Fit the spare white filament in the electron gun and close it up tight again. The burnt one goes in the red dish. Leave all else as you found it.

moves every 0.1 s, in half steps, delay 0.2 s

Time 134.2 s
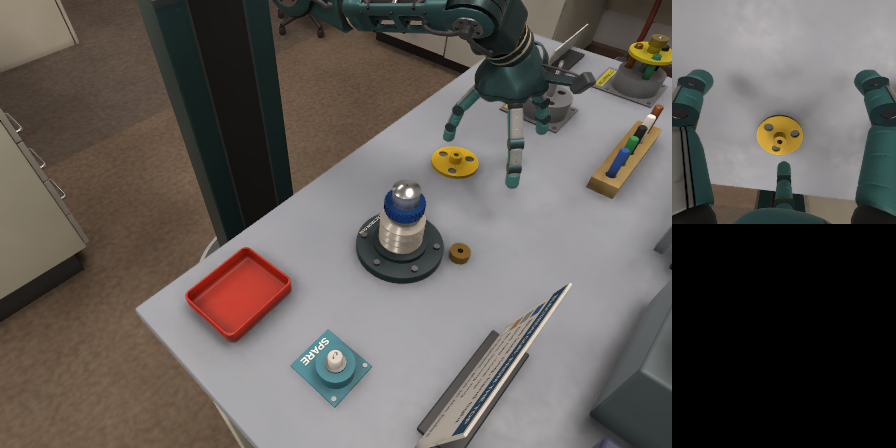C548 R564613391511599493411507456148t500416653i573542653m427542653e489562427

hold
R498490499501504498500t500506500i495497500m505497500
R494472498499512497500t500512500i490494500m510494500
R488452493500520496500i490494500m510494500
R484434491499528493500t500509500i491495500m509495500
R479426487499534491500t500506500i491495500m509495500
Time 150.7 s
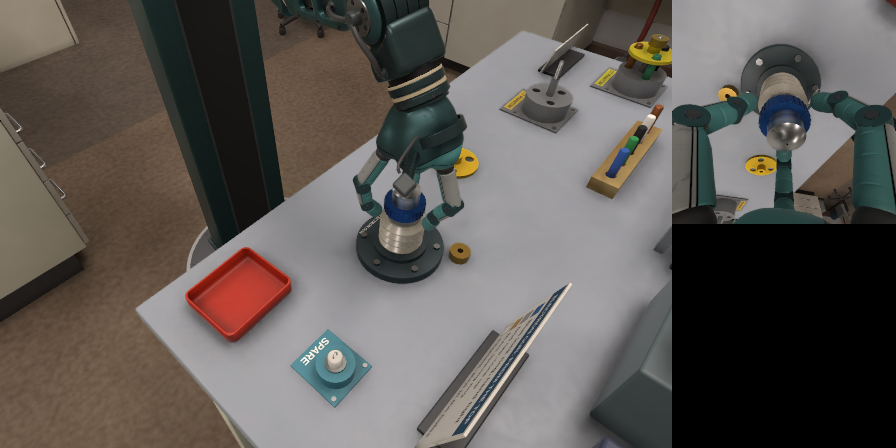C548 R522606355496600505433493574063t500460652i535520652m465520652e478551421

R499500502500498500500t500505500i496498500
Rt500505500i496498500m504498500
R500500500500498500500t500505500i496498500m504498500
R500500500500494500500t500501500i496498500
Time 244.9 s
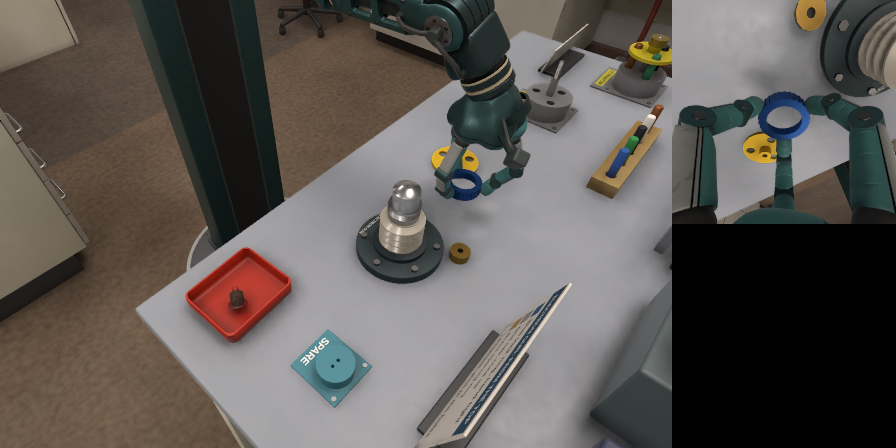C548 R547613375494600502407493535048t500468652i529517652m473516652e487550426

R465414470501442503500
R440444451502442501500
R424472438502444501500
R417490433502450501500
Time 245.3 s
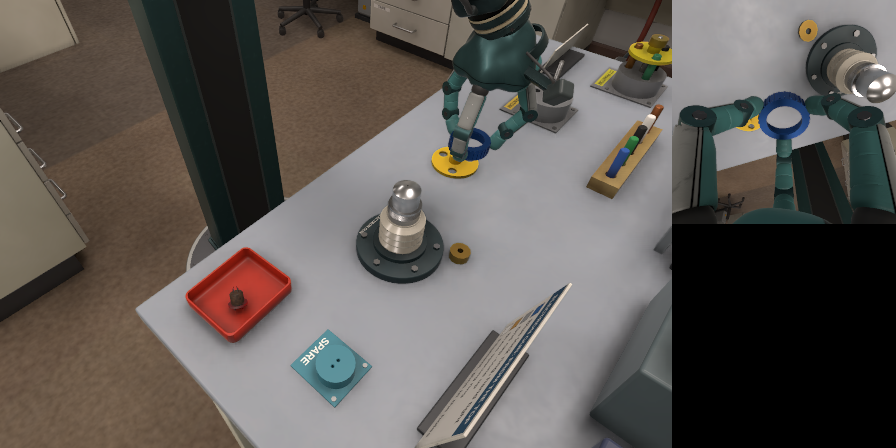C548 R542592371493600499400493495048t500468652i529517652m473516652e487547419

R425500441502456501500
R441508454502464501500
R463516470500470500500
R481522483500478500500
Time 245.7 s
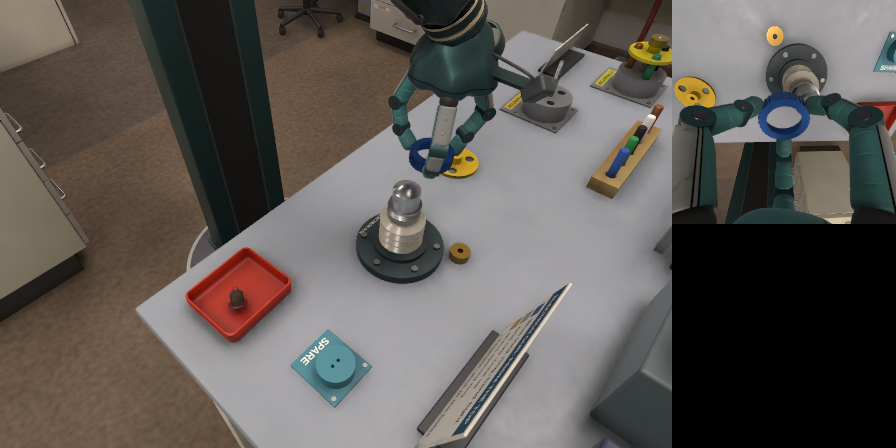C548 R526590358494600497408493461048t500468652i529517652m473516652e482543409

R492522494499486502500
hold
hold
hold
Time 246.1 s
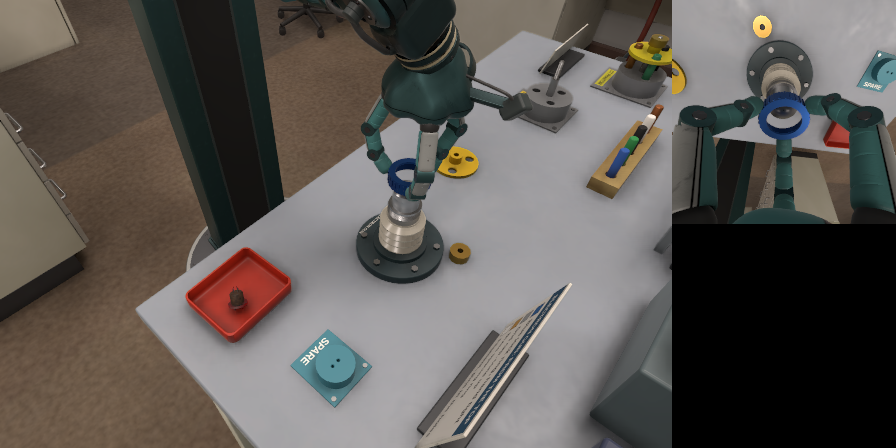C548 R522594355494600496414493449048t500468652i529517652m473516652e481542407

R500502500500494500500
R499506502500482500500
R499510502500474500500
R499510502500472500500
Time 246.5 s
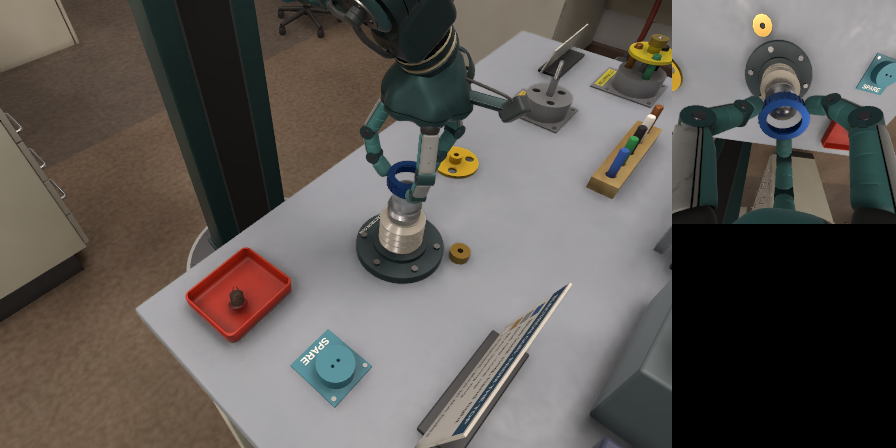C548 R522595355494600496417493444048t500468652i529517652m473516652e482541407

R500510500502472501500
R500510500500470500500
R500510500500470500500
R500510500500472500500
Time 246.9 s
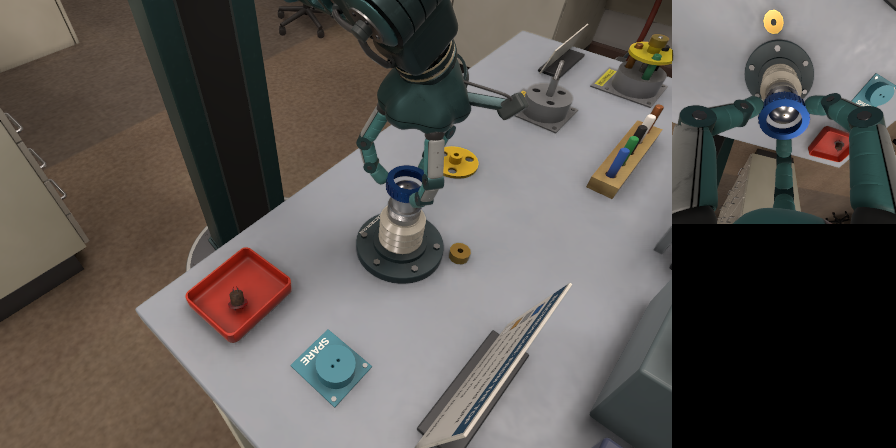C548 R522597355495600495431493428048t500468652i529517652m473516652e483539405

R500510500502472501500
R500510500501472498500
R500510500500470500500
R500510500500470500500
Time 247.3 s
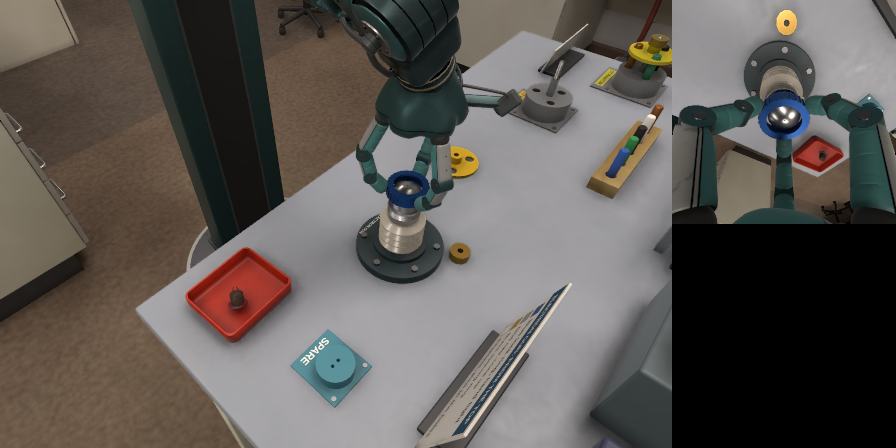C548 R522599355496600494447493416048t500468652i529517652m473516652e485537402

R500510500500472500500
R499510502500472500500
R500510500500472500500
R500510500500472500500
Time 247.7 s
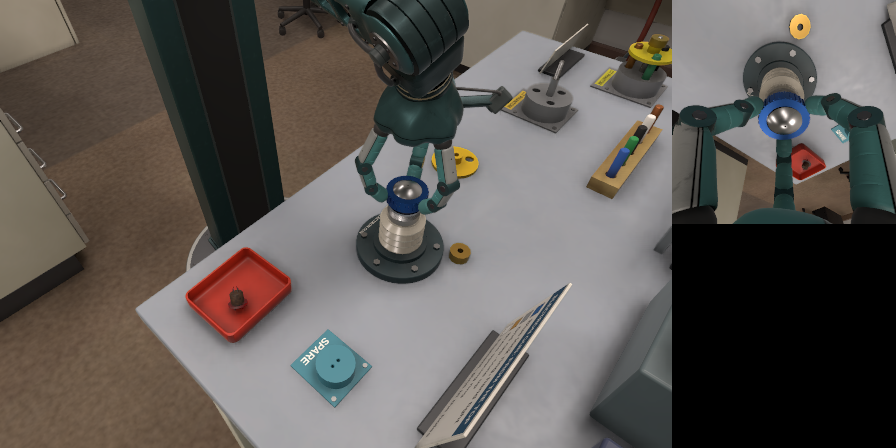C548 R522601355497600493463493407048t500468652i529517652m473516652e486535401

R500510500500470500500
R500510500500470500500
R500510500502472501500
R500510500500472500500
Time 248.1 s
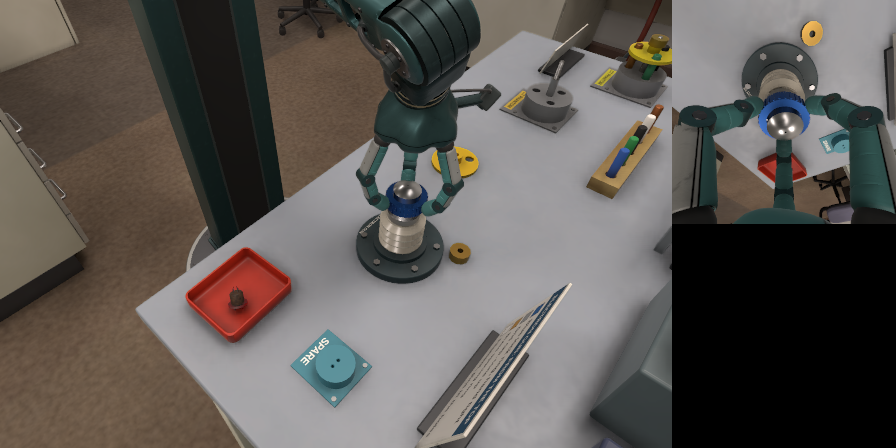C548 R522603355499600493484493402048t500468652i529517652m473516652e488532399

R500506500500478500500
R502504501500488500500
hold
hold
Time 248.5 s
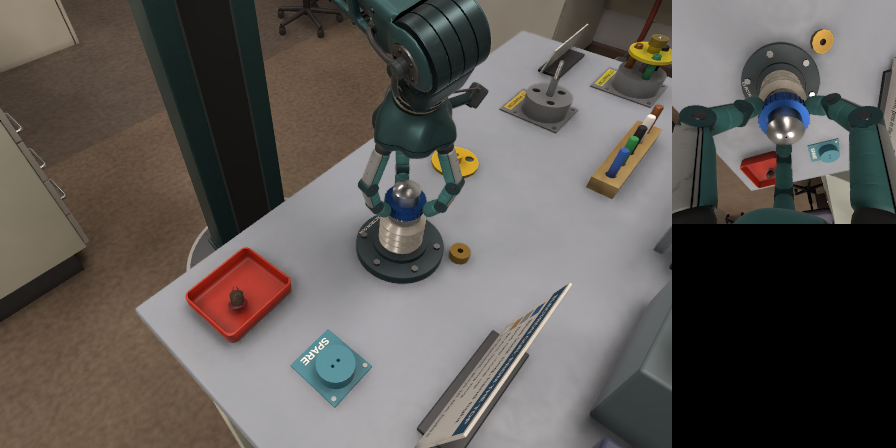C548 R522605355500600493500493400048t500468651i529516652m473516652e491528397

R502502501500478500500
R500502500500454500500
R500502500500424500500
R500502500500404500500
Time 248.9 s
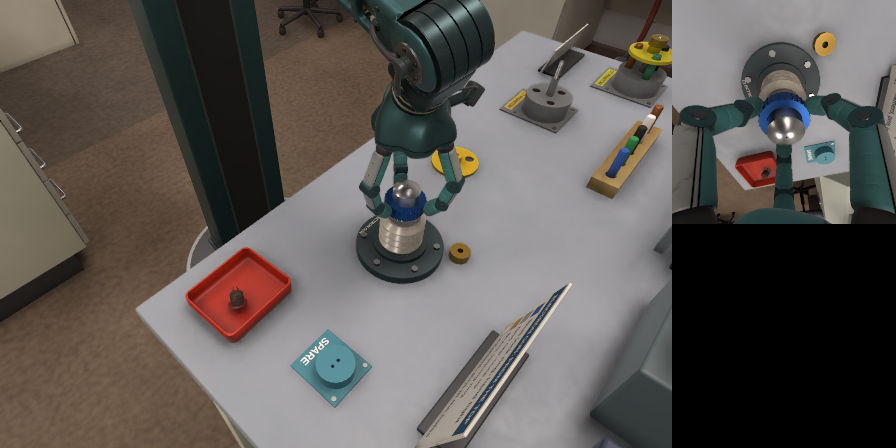C548 R522605355501600493515493401048t500467652i528516652m472516652e492526396

R500502500500394500500i480489492m520490492
R500500500500390500500
R499500502500390500500
R502500501499390502500
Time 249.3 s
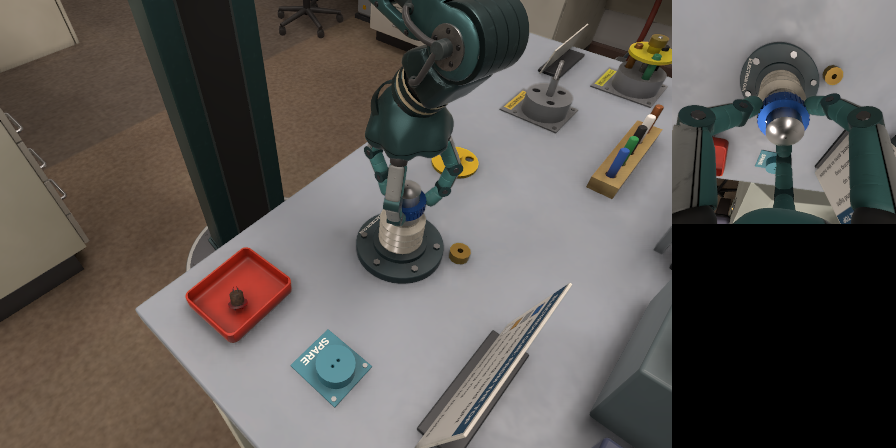C548 R522605355505600495568493427048t500467652i528516652m474515652e496523396

R500500500499392502500
R500500500500392500500
R499500502500390500500
R500502500500390500500
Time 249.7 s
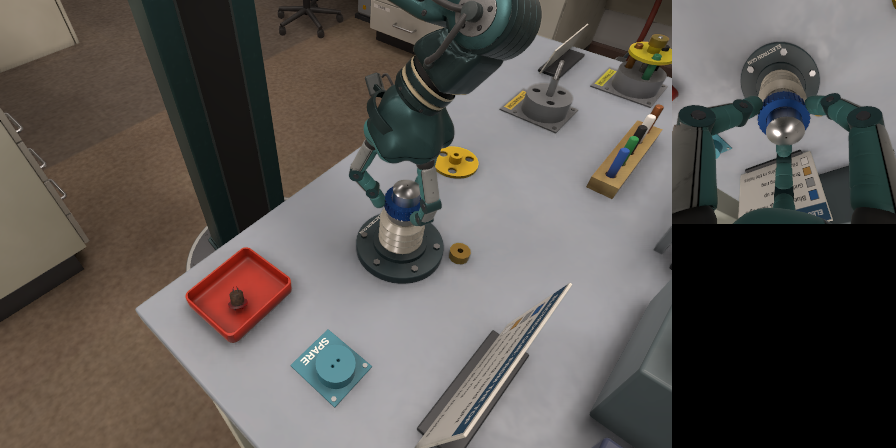C548 R522605355507600501600493502048t500467651i529517652m473515652e496534406

R500502500500390500500
R500500500501390498500
R499500502501390498500i478488490m520490491
R500502500501394498500
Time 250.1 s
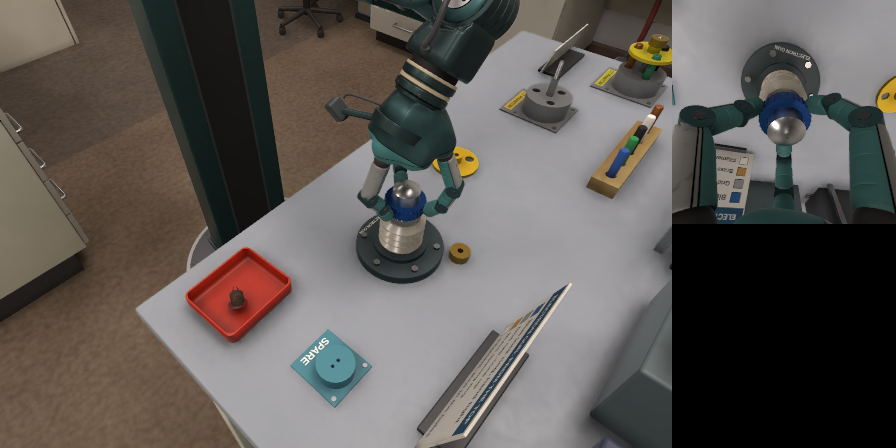C548 R522605355504600506571493570048t500468651i529517652m473515652e490543415

R500502500498412499500
R500500500499438497500
R500500500501484498500t500513496m521489492
R498500499501530498500i479489491m521489491
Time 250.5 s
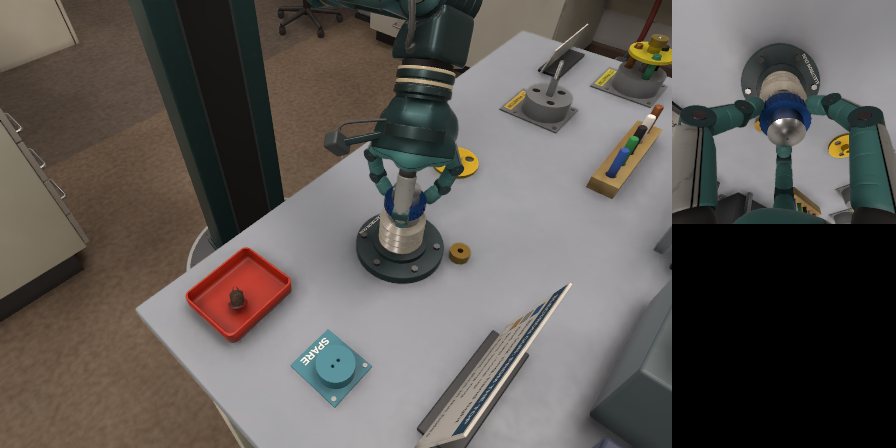C548 R522605355501600507519493598048t500468651i528516652m473516652e485549421

R498500499500570500500i479489491m521489491
R498500499500594500500t500515495i480489491m521489491
R498500499500606500500i480489491m521489491
R500500500500608500500i479489491m521489491
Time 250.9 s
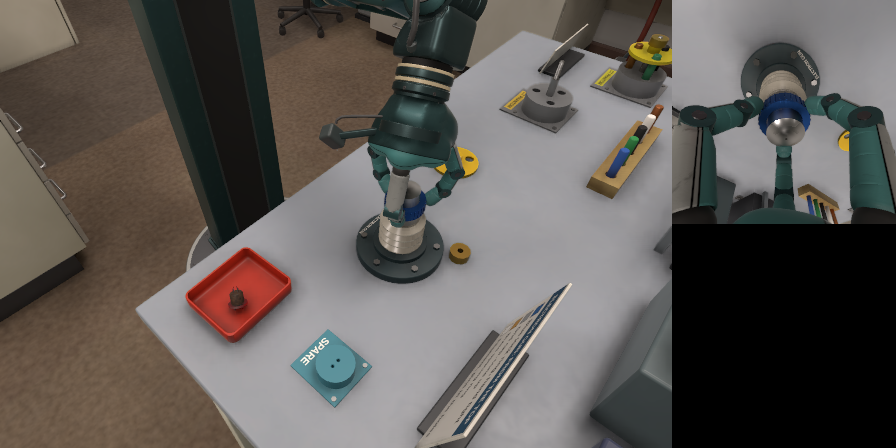C548 R522605355504600506556493583048t500467652i528516652m473516652e488546418

R499500502500610500500i479489491m521489491
R499500502500610500500i479489491m521490491
R500500500502608501500i480489491m521489491
R500500500502608501500m521489491
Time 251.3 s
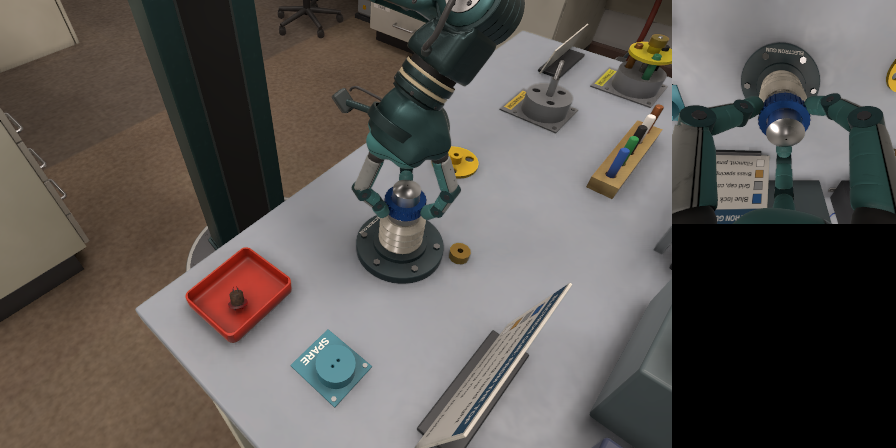C548 R522605355507600501598493520048t500467652i528516652m473516652e494537409

R499500502500608500500m521490491
R501500503500608500500m521490491
R502500501501610498500i480489492m521489491
R502498501501610498500i480489492m521489491
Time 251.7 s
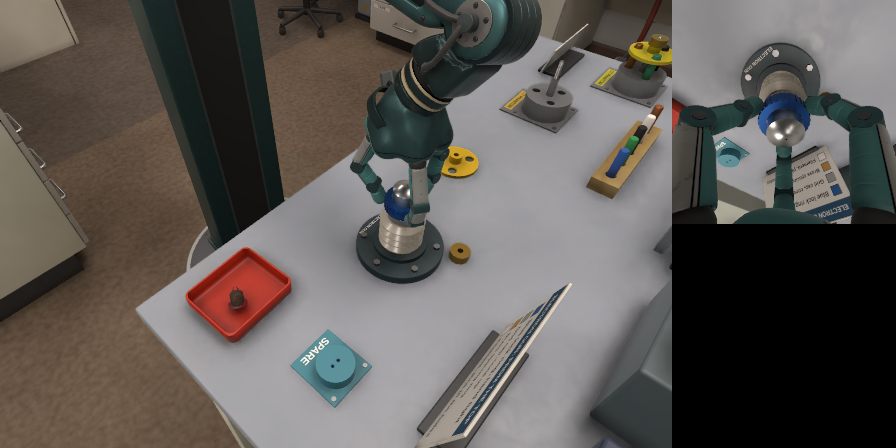C548 R522605355506600497589493454048t500467652i528516652m473516652e497528401

R502498501500610500500i480489492m521489491
R502500501500608500500m521489491
R502500501500610500500i480489491m521489491
R502500501498610499500i480489492m521489491
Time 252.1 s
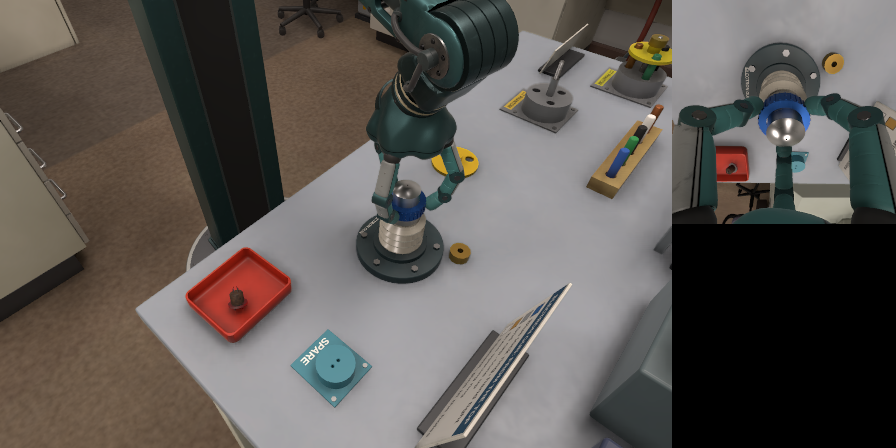C548 R522605355501600494522494403048t500467652i528516652m473516652e493525395

R503500499498608499500i480489492m521489491
R503500499500608500500
R503500499500610500500
R503500499500610500500
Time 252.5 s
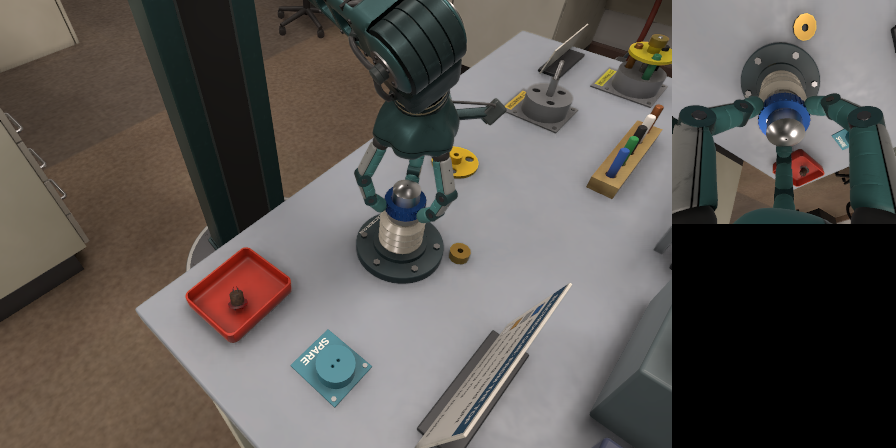C548 R522605355496600494447493415048t500467652i528516652m473516652e485536401

R503500499498610499500
R503500499498608499500
R501500498500608500500
R501500498500608500500
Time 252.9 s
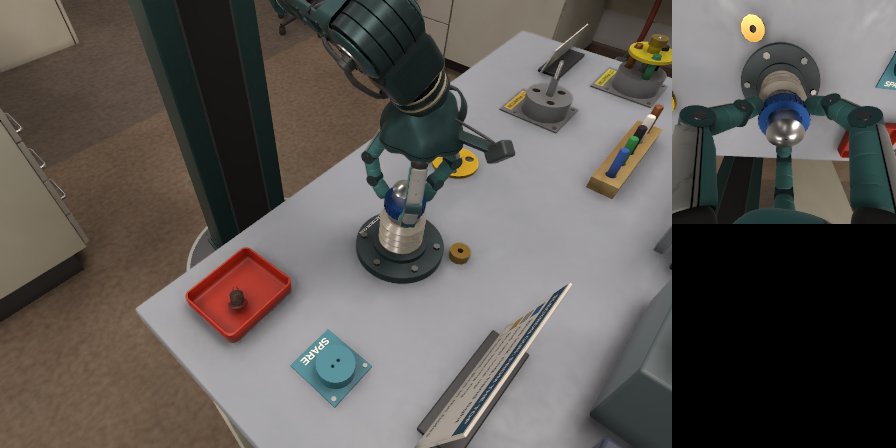C548 R522605355494600499403494477048t500467652i528516652m472516652e479545411

R501500498499610502500
R501500498499606502500
R501498498500588500500
R501498498500566500500
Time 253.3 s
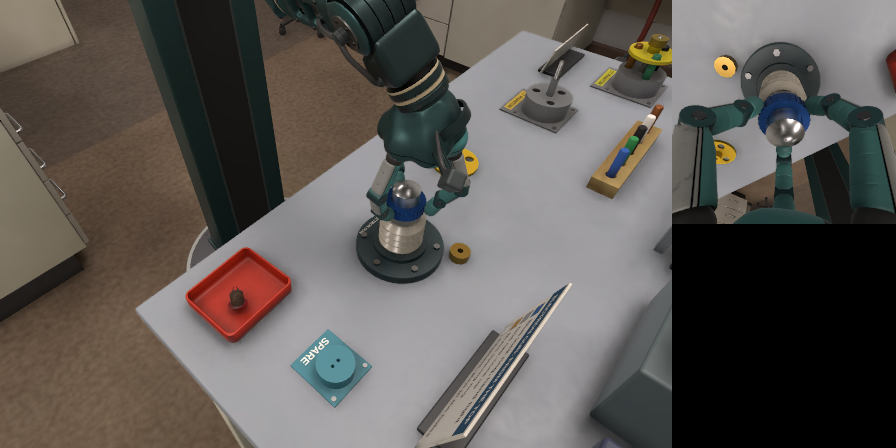C548 R522605355494600504414493551048t500467652i528516652m473516652e478550419

R501498498500536500500
Ri479490491m521489491
R501498498i479490491m521489491
Ri479490491m521489491
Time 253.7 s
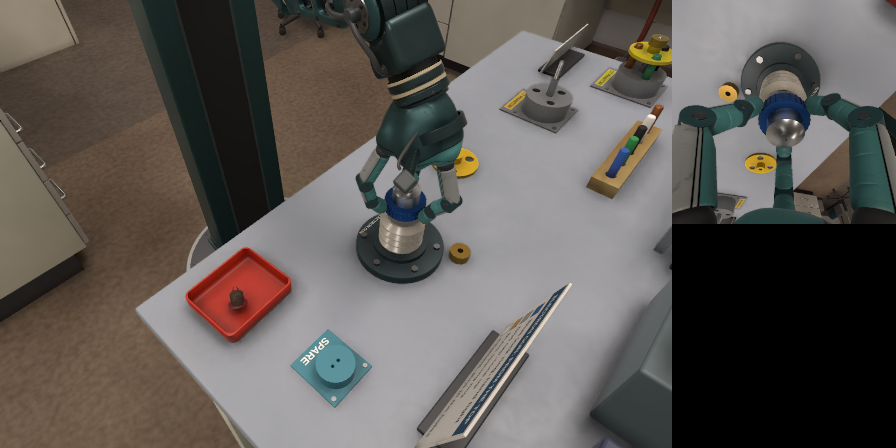C548 R522605355496600505434494574048t500467652i528516652m473516652e478551421

R501498498499500502500t500511497i484492494m516492494
Rt500504499i494497498m506497498
R501496498502498501500t500499500i501500500m499500500
Rt500499500
R501498498502494501500t500498500i501501500m499501500
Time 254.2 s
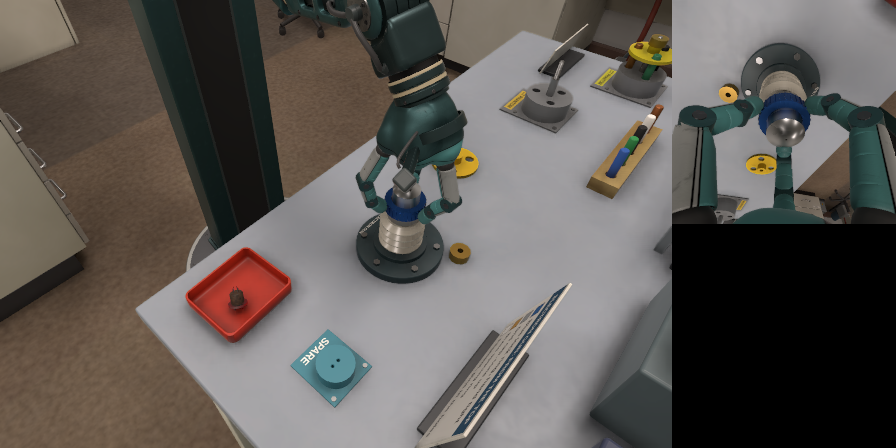C548 R522605355496600505434494575049t500467652i529517652m472516652e478551421

R500500500500476500500t500498500i502501500m499501500
R499500502500452500500t500495500i504502500m496503500
R499500502500424500500i504502500m495503500
R499502502502402501500m496502500
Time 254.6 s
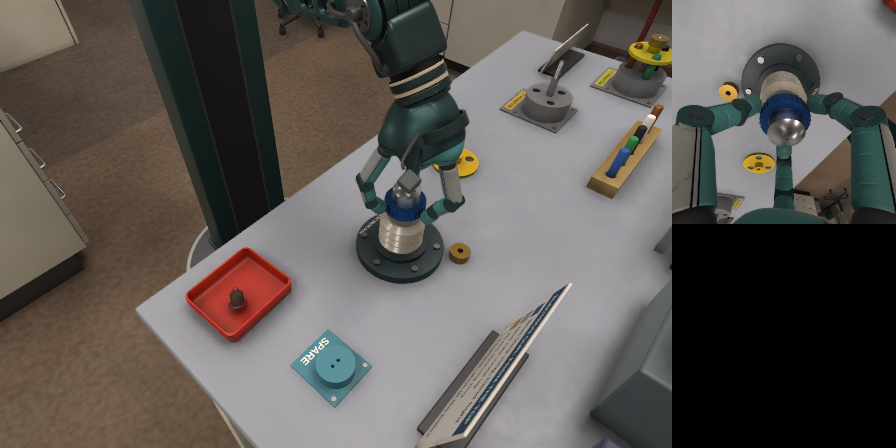C548 R522605355495600504426493567055t500465652i531518652m469518653e478551420

R499502502502390501500
R500500500501388498500
R500500500501388498500t500499501
R500500500501388498500
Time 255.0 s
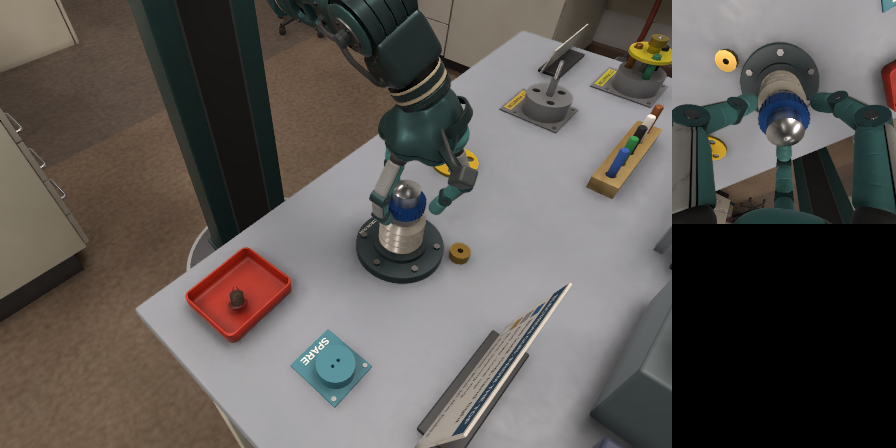C548 R522605355492600500400492504063t500461652i535520652m465520653e479547413

R500500500500388500500
R500500500500388500500
R500500500500390500500
R500500500502390501500
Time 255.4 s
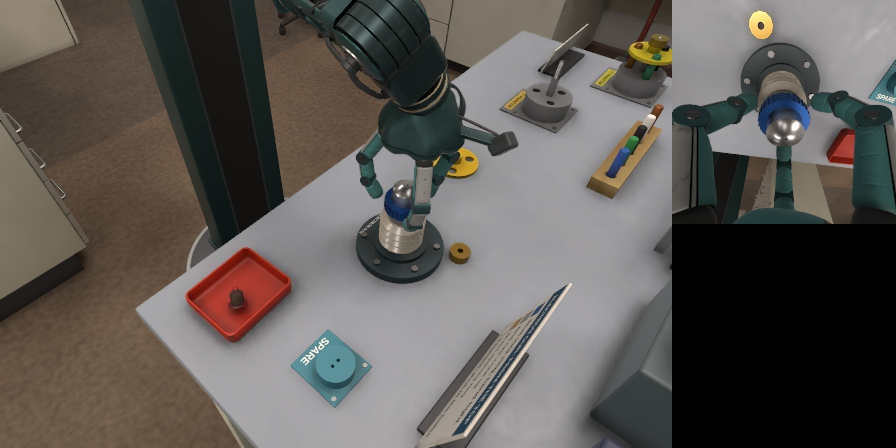C548 R522605355494600495421493439064t500460653i535520652m465520653e482541406

R500500500502388501500
R500500500500388500500
R500500500501390498500
R499500502500388500500
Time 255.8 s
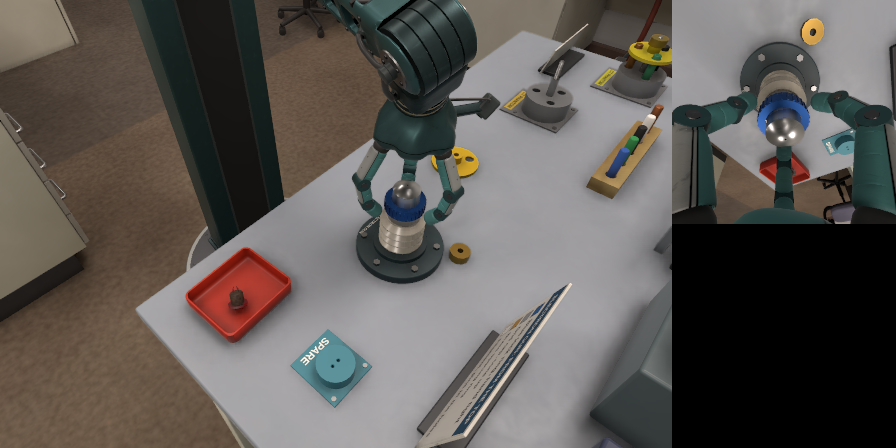C548 R522605355500600493498493400064t500460653i535520652m465520653e492527396

R500498500500388500500
R501500503500388500500
R500500500500390500500
R500502500499390502500
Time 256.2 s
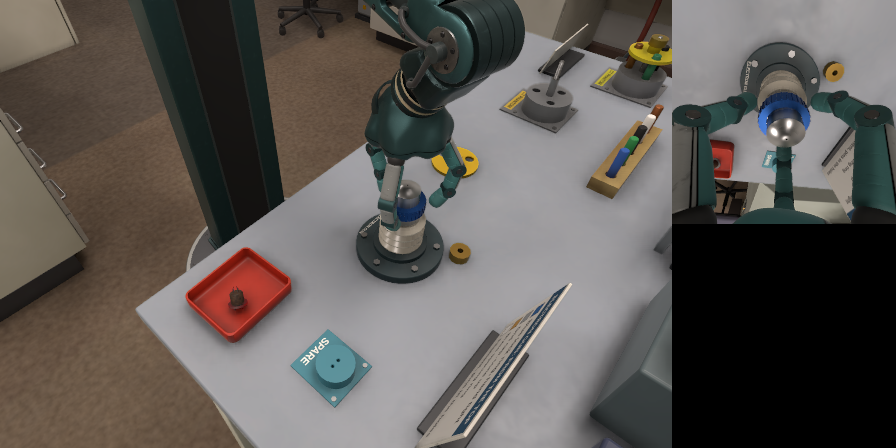C548 R522605355506600495570492429064t500460653i535520652m465520653e497525398

R501500498499390502500
R500500500500388500500
R500502500500388500500
R499502502500390500500
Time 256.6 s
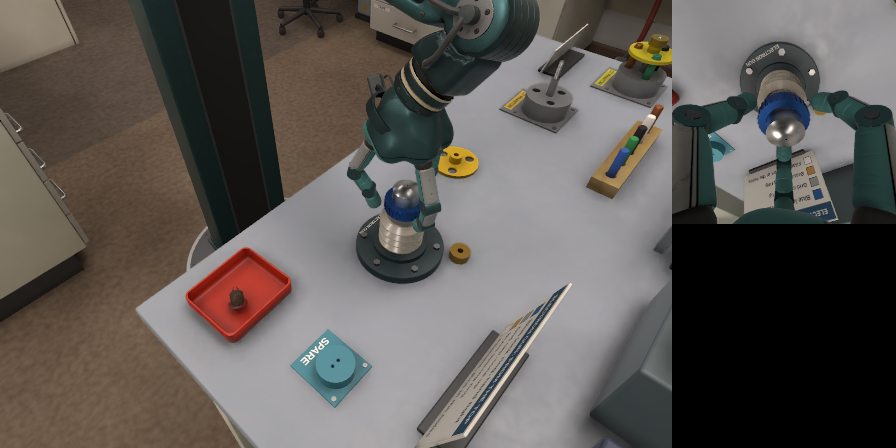C548 R522605355507600500600493500064t500460653i535520652m465520653e495535407

R500500500500390500500
R499500502500388500500
R500502500500388500500
R500502500498390499500
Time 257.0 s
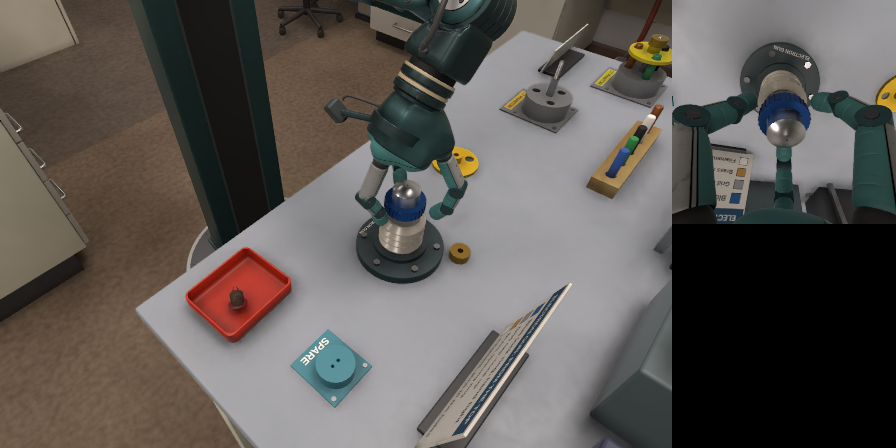C548 R522605355505600506570492571064t500460653i535520652m465520653e489545416

R500502500498390499500
R499502502500392500500
R500500500500410500500
R499500497498434499500
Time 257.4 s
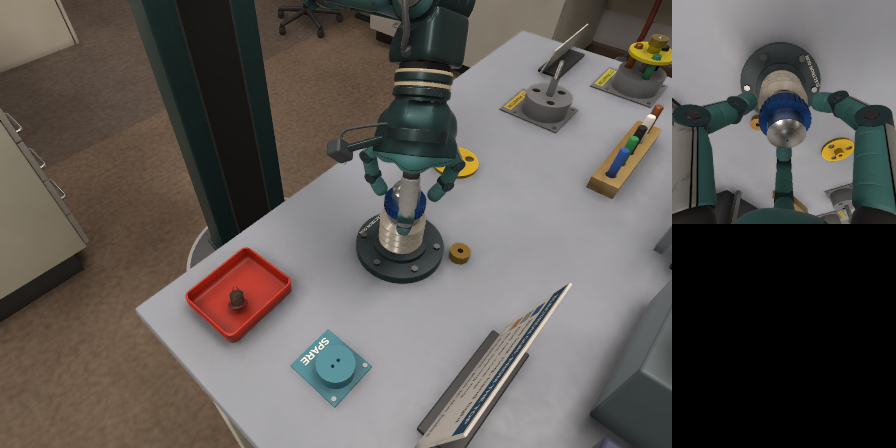C548 R522606355500600507499493600064t500460653i535520652m465520653e482550422

R498500499500464500500
hold
hold
hold
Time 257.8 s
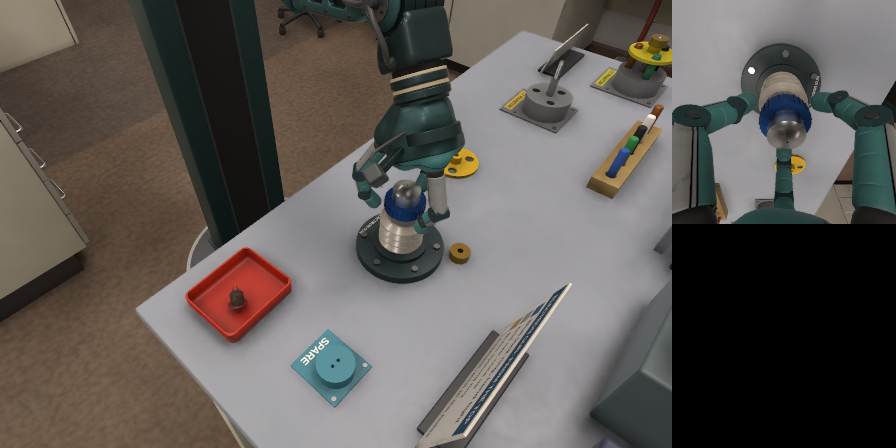C548 R522606355497600506460493591064t500460653i535520652m465520653e480551422

Rt500506500i496498500m505497500
hold
R500500500500502500500t500506500i496498500
Rt500506500i496498500m505497500
R500500500500502500500t500506500i496498500m505497500
